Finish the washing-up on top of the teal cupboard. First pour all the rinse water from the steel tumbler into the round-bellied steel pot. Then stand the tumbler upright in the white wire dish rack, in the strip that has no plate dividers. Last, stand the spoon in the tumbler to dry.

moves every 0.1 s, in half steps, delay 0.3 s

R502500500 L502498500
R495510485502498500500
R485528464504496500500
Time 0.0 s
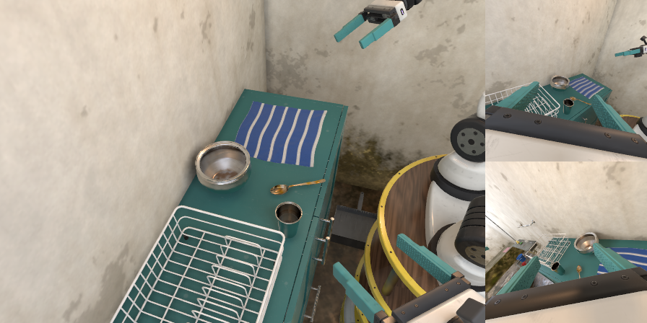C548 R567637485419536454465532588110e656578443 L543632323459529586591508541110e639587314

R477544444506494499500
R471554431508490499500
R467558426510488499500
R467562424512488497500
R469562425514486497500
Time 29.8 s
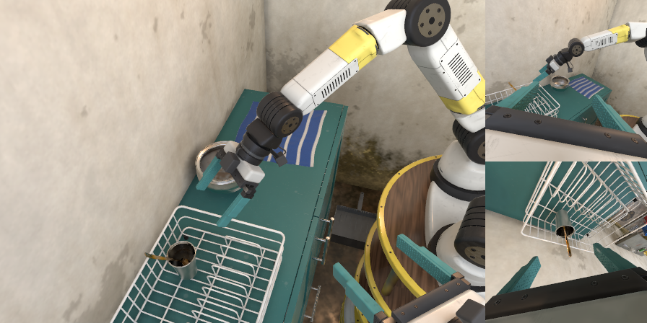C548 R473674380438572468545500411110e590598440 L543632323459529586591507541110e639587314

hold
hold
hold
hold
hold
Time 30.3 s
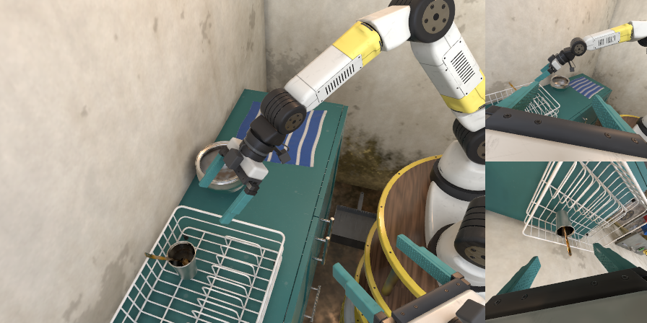C548 R473673380438571468545500411110e591597440 L543632323459529586591507541110e639587314

hold
hold
hold
hold
hold
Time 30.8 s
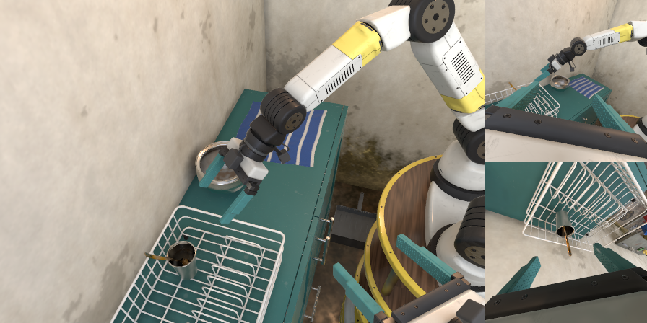C548 R473673380438572468545500411110e591597440 L543632323459529586591507541110e639587314

hold
hold
hold
hold
hold
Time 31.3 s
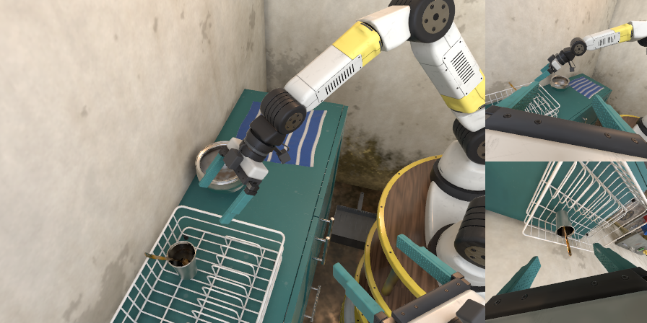C548 R473673380438572468545500411110e591597440 L543632323459529586591507541110e639587314

done
